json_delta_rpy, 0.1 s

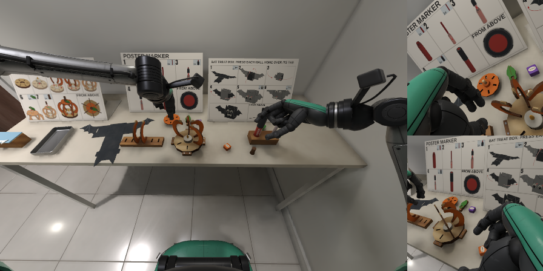R 422 -173 219, -12 75 -65, 99 17 1, 34, tips 15 13 124, 15 81 125, 7 43 74, -10 40 66, -22 39 59. L 534 118 179, 9 2 -100, -98 -20 -9, 15, tips 15 -32 124, 24 -61 126, 7 -62 125, -10 -40 66, -21 -39 60. Base. Head 0 40. Camera 142 0 487, 68 0 -74, 0 -100 0

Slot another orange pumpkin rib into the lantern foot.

{"left": {"position": {"x": 0.9, "y": 12.7, "z": 0.3}, "rotation": {"roll": 0.2, "pitch": -0.5, "yaw": 6.5}}}
